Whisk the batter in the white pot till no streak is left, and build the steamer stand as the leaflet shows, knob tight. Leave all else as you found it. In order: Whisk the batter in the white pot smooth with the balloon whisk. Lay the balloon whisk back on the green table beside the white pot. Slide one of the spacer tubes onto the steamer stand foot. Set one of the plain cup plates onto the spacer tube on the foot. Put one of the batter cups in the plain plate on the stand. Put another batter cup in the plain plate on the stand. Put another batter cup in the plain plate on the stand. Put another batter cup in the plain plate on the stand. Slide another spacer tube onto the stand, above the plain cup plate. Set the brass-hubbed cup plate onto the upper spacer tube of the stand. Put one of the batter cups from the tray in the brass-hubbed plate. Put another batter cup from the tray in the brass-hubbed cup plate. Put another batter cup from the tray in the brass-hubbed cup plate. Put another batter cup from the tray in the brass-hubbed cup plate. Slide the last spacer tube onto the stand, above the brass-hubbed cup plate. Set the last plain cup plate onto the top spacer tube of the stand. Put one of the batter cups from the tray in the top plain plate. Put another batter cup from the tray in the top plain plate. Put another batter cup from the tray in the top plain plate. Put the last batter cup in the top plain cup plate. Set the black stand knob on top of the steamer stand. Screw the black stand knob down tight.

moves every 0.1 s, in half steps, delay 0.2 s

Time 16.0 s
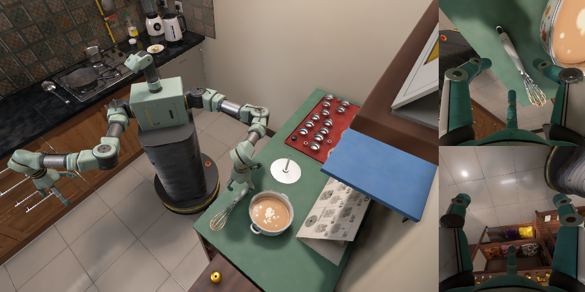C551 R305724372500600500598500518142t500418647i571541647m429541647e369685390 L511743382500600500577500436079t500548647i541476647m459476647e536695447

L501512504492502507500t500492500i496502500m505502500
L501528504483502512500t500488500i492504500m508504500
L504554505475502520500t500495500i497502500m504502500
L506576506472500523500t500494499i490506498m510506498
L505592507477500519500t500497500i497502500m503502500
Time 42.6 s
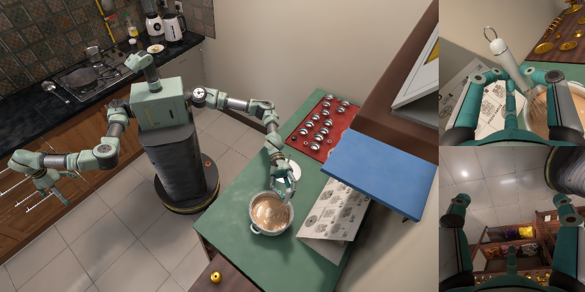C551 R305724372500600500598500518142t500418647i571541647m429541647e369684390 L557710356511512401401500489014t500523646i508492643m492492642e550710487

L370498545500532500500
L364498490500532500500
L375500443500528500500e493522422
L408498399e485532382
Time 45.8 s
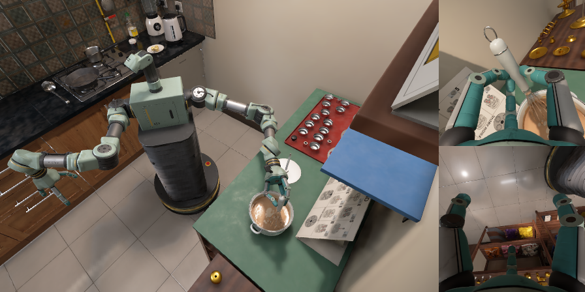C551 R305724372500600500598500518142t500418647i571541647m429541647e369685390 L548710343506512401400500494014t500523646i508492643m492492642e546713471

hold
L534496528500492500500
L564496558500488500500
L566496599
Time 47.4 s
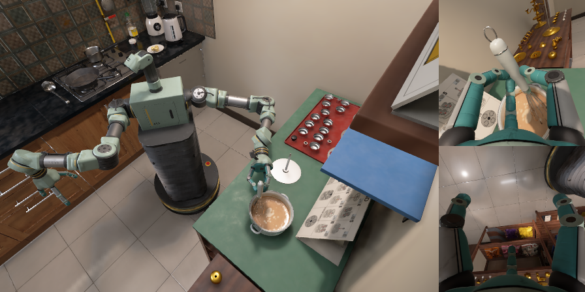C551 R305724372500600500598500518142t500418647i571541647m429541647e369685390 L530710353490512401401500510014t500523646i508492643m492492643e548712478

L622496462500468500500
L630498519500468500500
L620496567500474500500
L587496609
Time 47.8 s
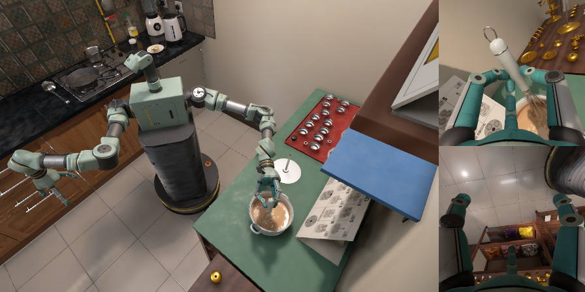C551 R305725372500600500598500518142t500418647i571541647m429541647e369685390 L543710341503513401400500497014t500523646i508492643m492492643e546713470

L542494634500496500500
L488494636500508500500
L439494624500518500500
L396496589500526500500
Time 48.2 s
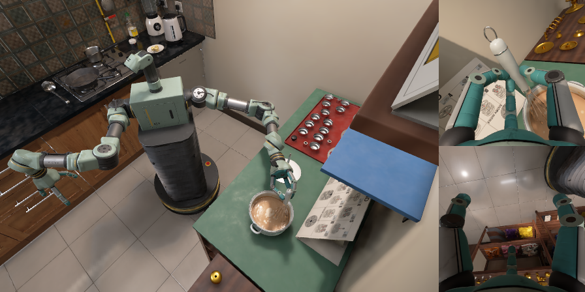C551 R305724372500600500598500518142t500418647i571541647m429541647e369684390 L557710355511513401401500489014t500523646i508492643m492492643e550710486

L370498547500532500500
L363498492500532500500e498508477
L375498443500528500500e492526426
L406498400e485532382
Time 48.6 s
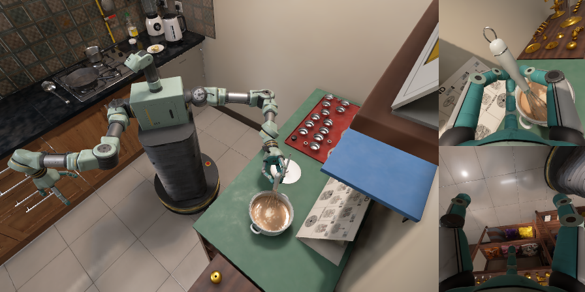C551 R305724372500600500598500518142t500418647i571541647m429541647e369685389 L543710368499512401400500501014t500523646i508492643m492492643e551707496

L448498374500506500500e475536362
L499496368500492500500
L547494378499482498500
L589494412500472500500
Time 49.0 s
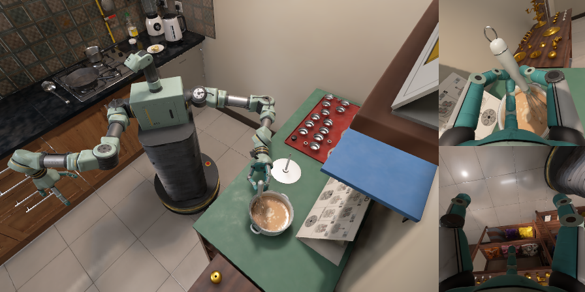C551 R305725372500600500598500518142t500418647i571541647m429541647e369685390 L530710354490512401401500510014t500523646i508492643m492492642e549712479

L618496455500468500500
L621496518500470500500
L605496572
L559496615499492498500
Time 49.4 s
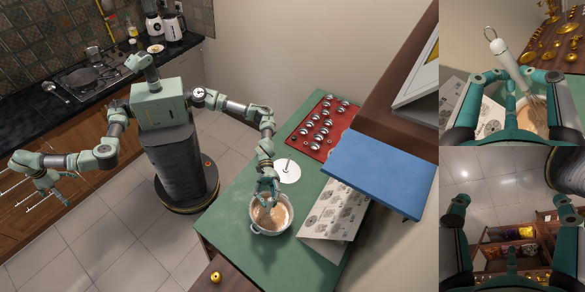C551 R305725372500600500598500518142t500418647i571541647m429541647e369685390 L542710341502513401400500498014t500523646i508492643m492492642e546713470

L504496628500506500500
L445496601500516500500
L407496555500522500500
L412498498500520500500
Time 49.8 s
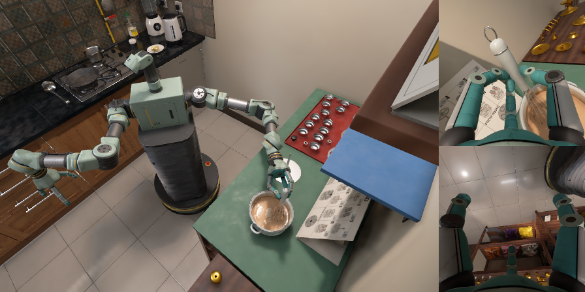C551 R305724372500600500598500518142t500418647i571541647m429541647e369684390 L552710356507512401400500493014t500523646i508492643m492492642e550710486

L441498455500512500500
L483498436500502500500
L519496440500492500500e487508435
L546496475500488500500
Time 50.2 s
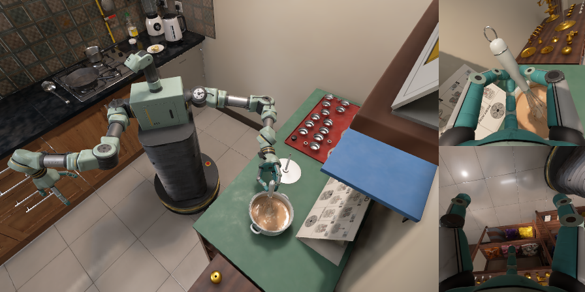C551 R305724372500600500598500518142t500418647i571541647m429541647e369685390 L540710356498512401400500502014t500523646i508492643m492492642e549712483

L559494517500486500500
L535494562499494498500
L497494586499504498500
L442496564500514500500
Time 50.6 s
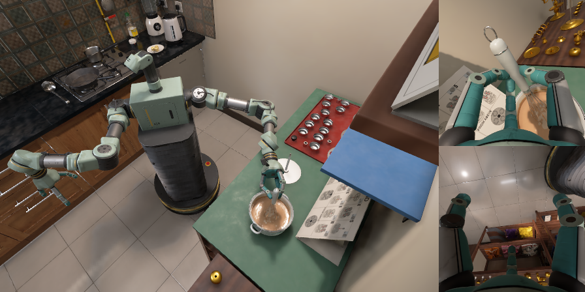C551 R305724372500600500598500518142t500418647i571541647m429541647e369685390 L547710352503513401400500497014t500523646i508492643m492492642e549711482

L406496523500522500500
L411498494500520500500
hold
L470498494
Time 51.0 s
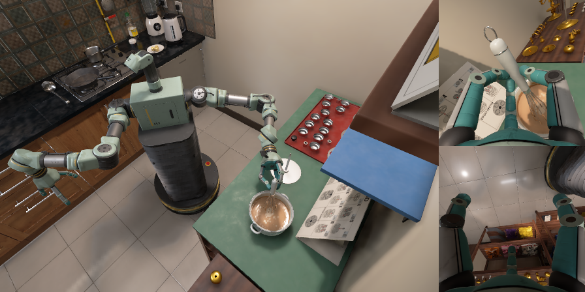C551 R305724372500600500598500518142t500418647i571541647m429541647e369685390 L540710361497512401400500503014t500523646i508492643m492492642e550710488

hold
hold
hold
hold
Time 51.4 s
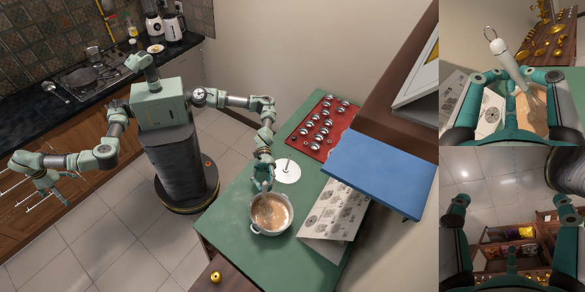C551 R305724372500600500598500518142t500418647i571541647m429541647e369685390 L535710359493513401400500507014t500523646i508492643m492492642e550710487

hold
hold
hold
hold
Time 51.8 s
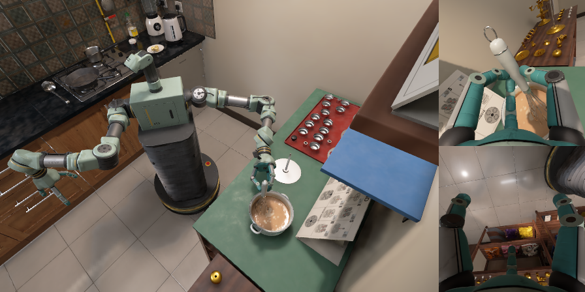C551 R305724372500600500598500518142t500418647i571541647m429541647e369685390 L535710359493513401400500507014t500523646i508492643m492492642e550710487

hold
hold
hold
hold
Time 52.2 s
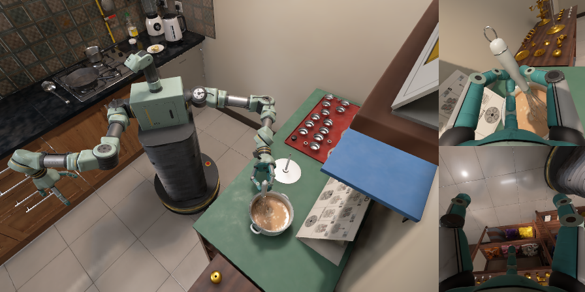C551 R305724372500600500598500518142t500418647i571541647m429541647e369685390 L535710359493513401400500507014t500523646i508492643m492492642e550710487

hold
hold
hold
hold
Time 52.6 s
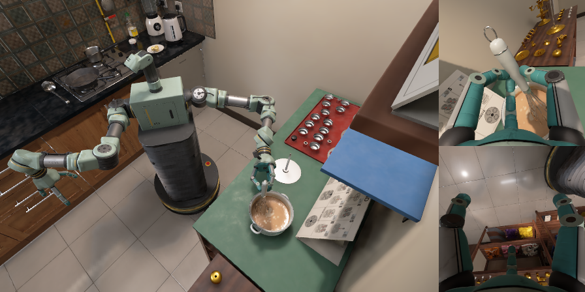C551 R305724372500600500598500518142t500418647i571541647m429541647e369685390 L535710359493513401400500507014t500523646i508492643m492492642e550710487

hold
hold
hold
hold
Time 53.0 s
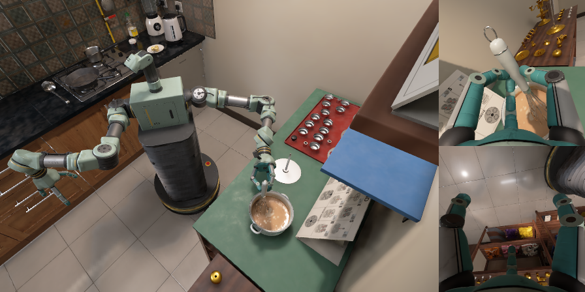C551 R305724372500600500598500518142t500418647i571541647m429541647e369685390 L535710359493513401400500507014t500523646i508492643m492492642e550710487

hold
L503496456500496500500
L515496418498492501500
L549496408498482501500
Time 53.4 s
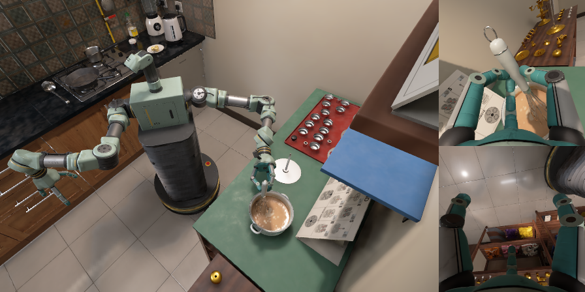C551 R305724372500600500598500518142t500418647i571541647m429541647e369685390 L535710359493513401400500507014t500523646i508492643m492492642e550710486

L583496436500476500500
L599496504500476500500
L589494568500482500500
L541494613500494500500
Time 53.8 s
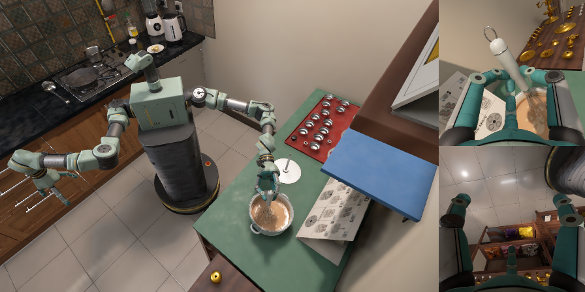C551 R305725371500600500598500518142t500418647i571541647m429541647e369685390 L543711347501512401400500499014t500523646i508492643m492492642e548713476

L483494623500508500500
L423496594499520498500
L384498551500528500500
L373498489500530500500e497506475
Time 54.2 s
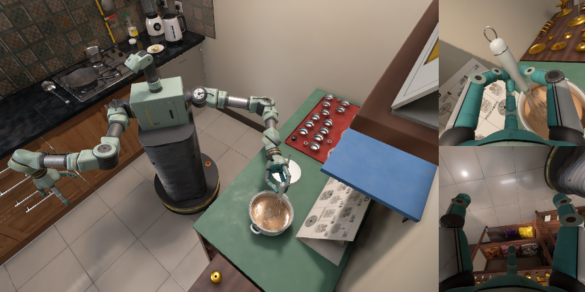C551 R305724372500600500598500518142t500418647i571541647m429541647e369684390 L550710361504512401400500496014t500523646i508492643m492492642e551709492

L384498438500524500500e490518419
L426496395500512500500e480528380
L473496374500500500500
L530494378500486500500
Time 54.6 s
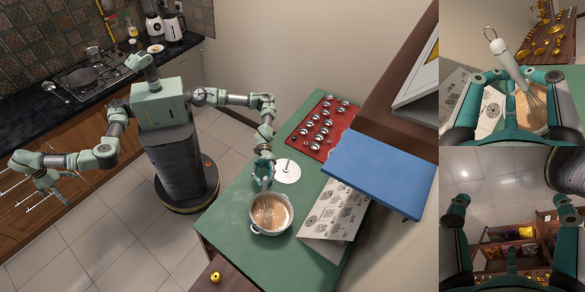C551 R305724372500600500598500518142t500418647i571541647m429541647e369685390 L532710360491512401400499509014t500523646i508492643m492492642e550711485

L574494399500476500500
L610494441499468498500
L627496488499466498500
L626496543500472500500
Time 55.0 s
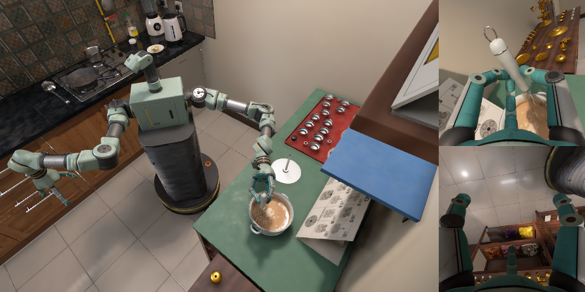C551 R305725372500600500598500518142t500418647i571541647m429541647e369685390 L536710342496512401400499504014t500523646i508492643m492492642e546713470

L607496589500480500500
L566496623500490500500
L518496638500502500500
L463496633500512500500
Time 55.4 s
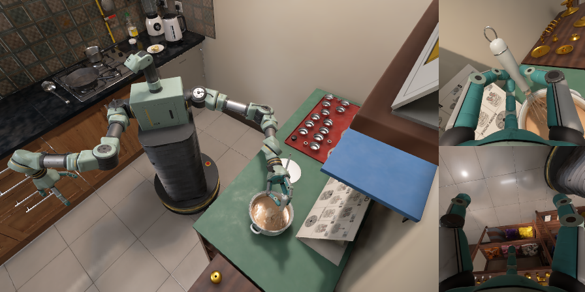C551 R305724372500600500598500518142t500418647i571541647m429541647e369684390 L555710347510512401401500490014t500523646i508492643m492492642e548712478

L417496611500522500500
L380496567500530500500
L363498522500532500500
L367498468500530500500
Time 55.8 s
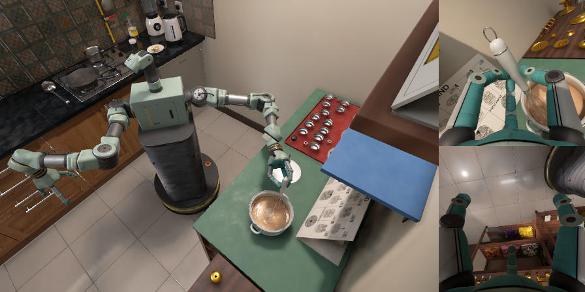C551 R305724372500600500598500518142t500418647i571541647m429541647e369685390 L551710366505512401400500495014t500523646i508492643m492492643e551707496

L387498422500524500500e489534404
L427498386500514500500e479534367
L470496366500502500500
L524494372499488498500
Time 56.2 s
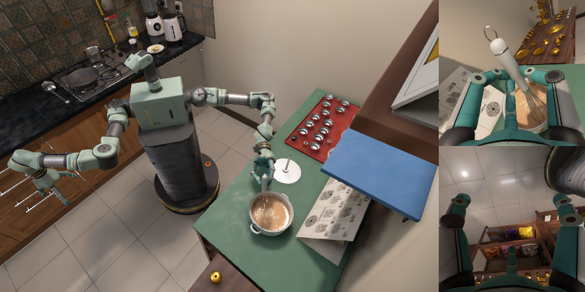C551 R305724372500600500598500518142t500418647i571541647m429541647e369685390 L532710362491512401400499509014t500523646i509492643m492492642e550711487

L568494390499476498500
L606494434500468500500
L628496479500466500500
L628496536500470500500
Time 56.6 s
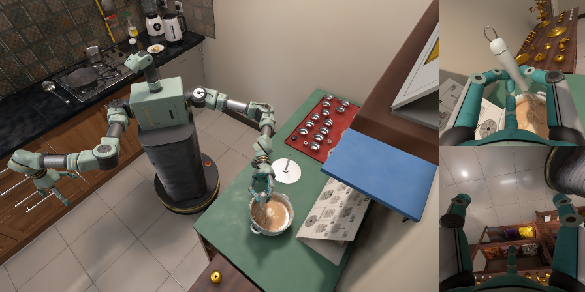C551 R305725372500600500598500518142t500418647i571541647m429541647e369685390 L535710343495512401400500505014t500523646i508492643m492492642e546714470

L613498582500478500500
L573496618500488500500
L527496637500500500500
L470494634500512500500
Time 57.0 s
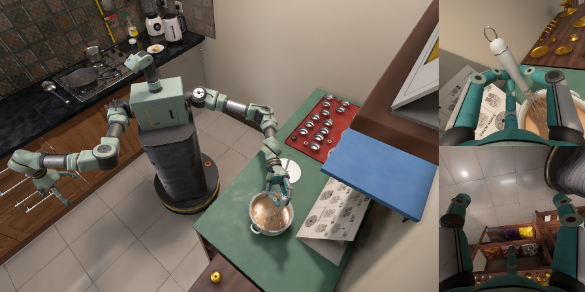C551 R305724372500600500598500518142t500418647i571541647m429541647e369684390 L554710347510512401400500490014t500523646i508492643m492492642e548713478

L423496617500520500500
L385496576500528500500
L364498530500532500500
L367498474500530500500
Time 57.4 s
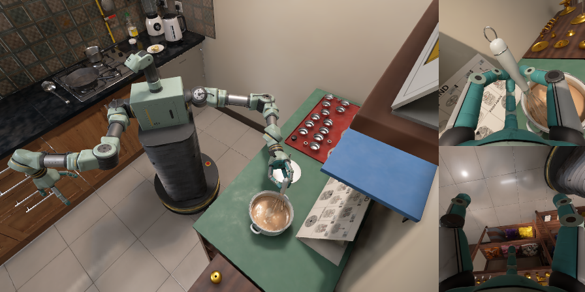C551 R305724372500600500598500518142t500418647i571541647m429541647e369685390 L551710366505512401400500495014t500523646i508492643m492492643e551707496

L382498428500526500500e490530408
L420496391500514500500
L464496371500504500500
L520494380499488498500
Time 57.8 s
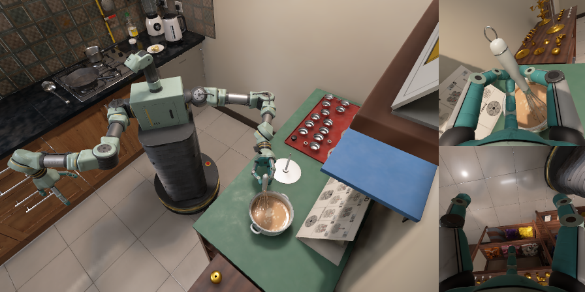C551 R305724372500600500598500518142t500418647i571541647m429541647e369685390 L533710362491512401400499509014t500523646i509492643m492492642e550711487

L564494402499478498500
L567494437500478500500
L549496470
hold
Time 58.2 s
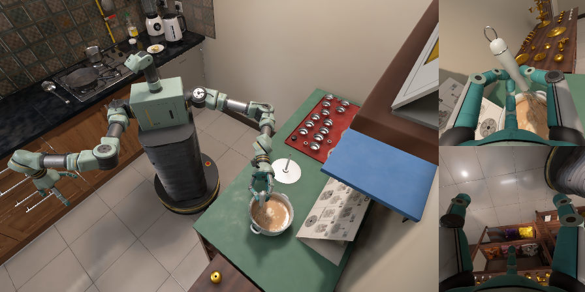C551 R305725372500600500598500518142t500418647i571541647m429541647e369685390 L535710345495512401400500505014t500523646i508492643m492492642e546714472

hold
hold
hold
L498496501
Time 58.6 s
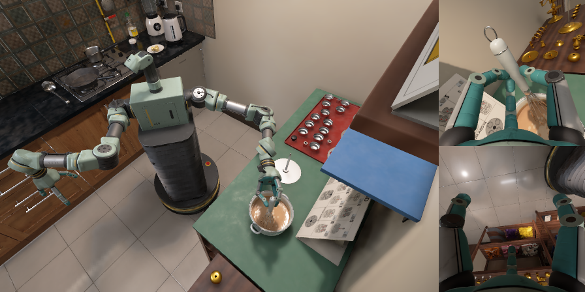C551 R305724372500600500598500518142t500418647i571541647m429541647e369685390 L540710342500512401400499500014t500523646i508492643m492492642e546714470

hold
hold
hold
hold
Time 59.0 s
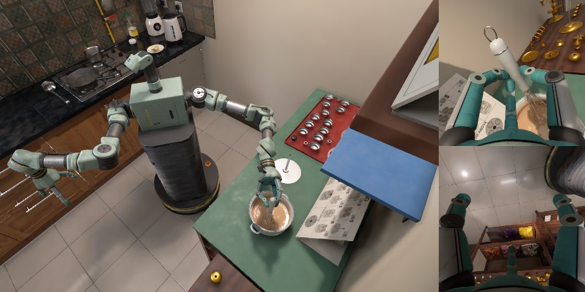C551 R305724372500600500598500518142t500418647i571541647m429541647e369685390 L540710342500512401400499500014t500523646i508492643m492492642e546714470

hold
hold
hold
hold
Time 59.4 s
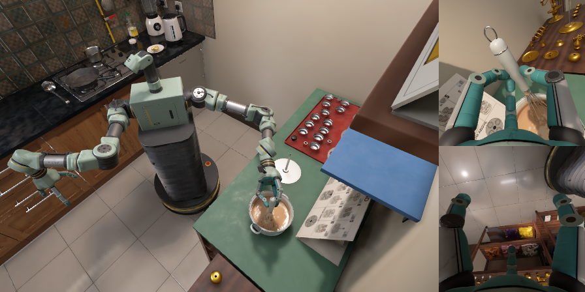C551 R305724372500600500598500518142t500418647i571541647m429541647e369685390 L540710342500512401400499500014t500523646i508492643m492492642e546714470

hold
hold
hold
hold
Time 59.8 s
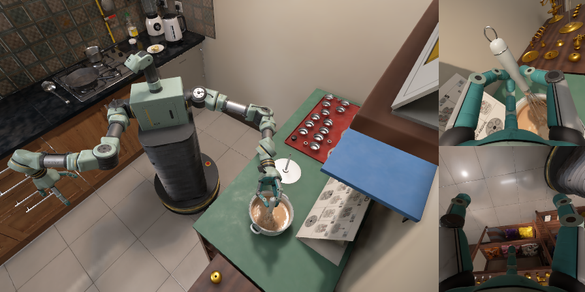C551 R305724372500600500598500518142t500418647i571541647m429541647e369685390 L540710342500512401400499500014t500523646i508492643m492492642e546714470

hold
hold
hold
hold
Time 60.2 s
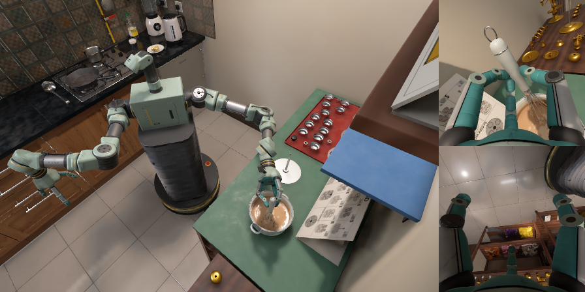C551 R305724372500600500598500518142t500418647i571541647m429541647e369685390 L540710342500512401400499500014t500523646i508492643m492492642e546714470

hold
L540496500499490498500
L583496506499480498500
L607498538499476498500
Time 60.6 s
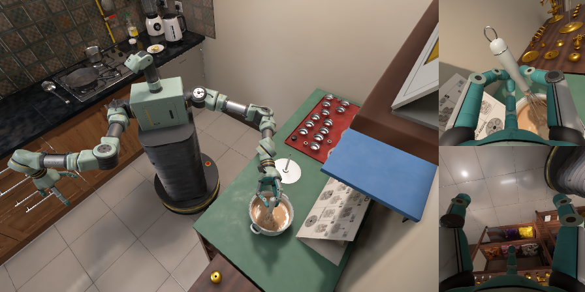C551 R305724372500600500598500518142t500418647i571541647m429541647e369685390 L540710342500512401400499500014t500523646i508492643m492492642e546714470

L600498576499480498500
L564496617499490498500
L520496637499502498500
L463494633500512500500
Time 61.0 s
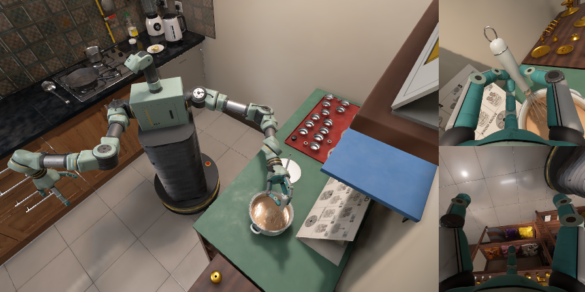C551 R305725372500600500598500518142t500418647i571541647m429541647e369685390 L554710347510512401401500489014t500523646i508492643m492492642e548713478

L420496612500522500500
L380496569500530500500
L364498524500532500500
L367500468500530500500e496516453
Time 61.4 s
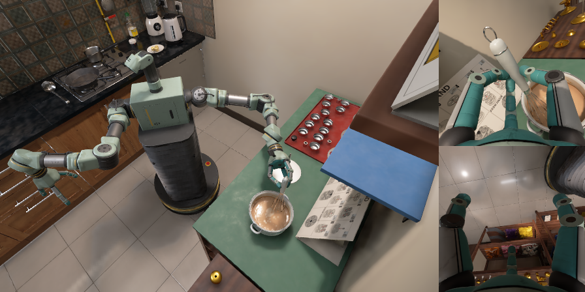C551 R305724372500600500598500518142t500418647i571541647m429541647e369685390 L551710366505512401400500495014t500523646i508492643m492492643e551708496

L387500422500524500500
L427498386500514500500
L469496369502502499500
L521494371502488499500
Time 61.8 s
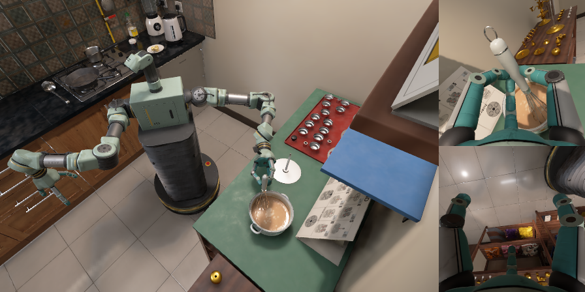C551 R305724372500600500598500518142t500418647i571541647m429541647e369685389 L532710362491512401400500509014t500523646i508492643m492492642e550711487

L567494391500476500500
L605494432500468500500
L626496478500466500500
L627494533499470498500
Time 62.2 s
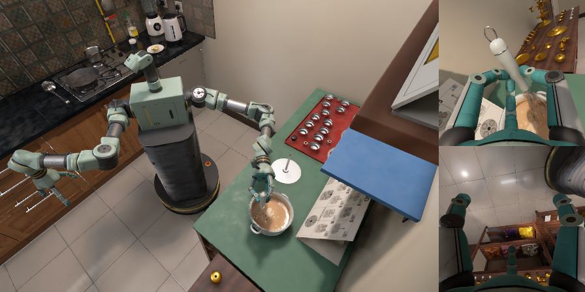C551 R305725372500600500598500518142t500418647i571541647m429541647e369685390 L535710343496512401400500504014t500523646i508492643m492492642e546714470

L612496579500478500500
L575496618
L531496638500500500500
L473496636500512500500
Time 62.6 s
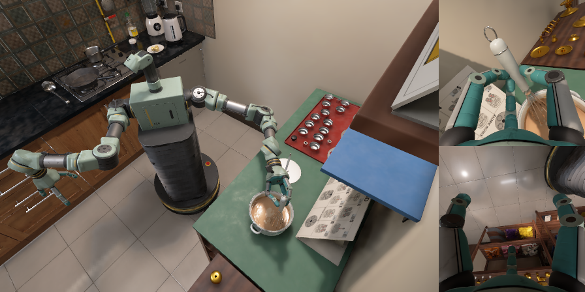C551 R305724372500600500598500518142t500418647i571541647m429541647e369684390 L554710346510512401401500490014t500523646i508492643m492492642e548713477

L427496616499520498500
L387496564499528498500
L372498510500530500500
L387498447500524500500e492522433
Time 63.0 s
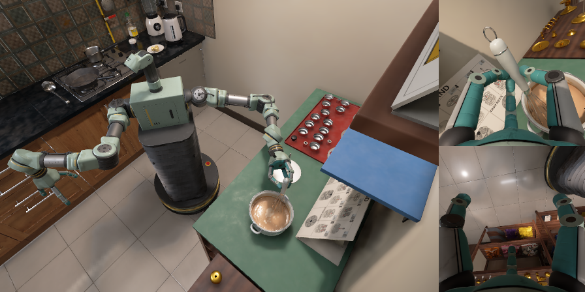C551 R305724372500600500598500518142t500418647i571541647m429541647e369685390 L552710365506512401400500494014t500523646i508492643m492492643e551708495

L420498403
L479496390500500500500
L531494404500488500500
L560494455500484500500
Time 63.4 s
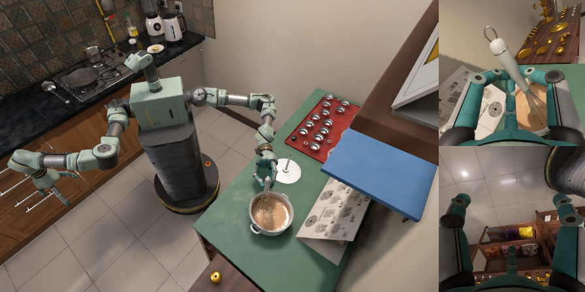C551 R305725372500600500598500518142t500418647i571541647m429541647e369685389 L536710359494512401400500506014t500523646i508492643m492492642e550712484

L565496508500484500500
L544496550
L518496568500498500500
L474496556500508500500
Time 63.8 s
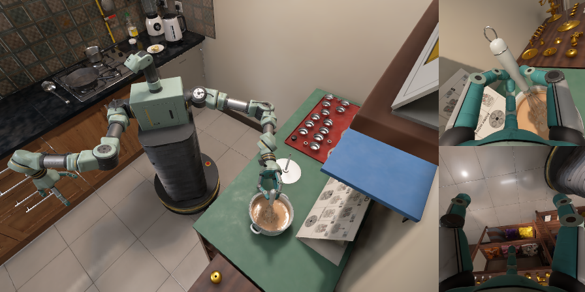C551 R305724372500600500598500518142t500418647i571541647m429541647e369685390 L544710351501512401400500499014t500523646i508492643m492492642e549712481

L440496528500516500500
L432498476
L450498433499508498500
L507498419500494500500
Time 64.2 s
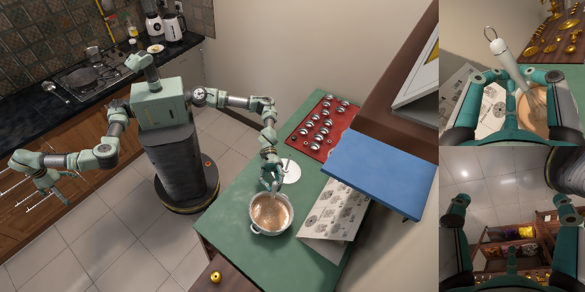C551 R305724372500600500598500518142t500418647i571541647m429541647e369685390 L541710359498512401400500502014t500523646i508492643m492492642e550711486

L560496436500482500500
L589494498500478500500
L583494559500482500500
L533494601499496498500
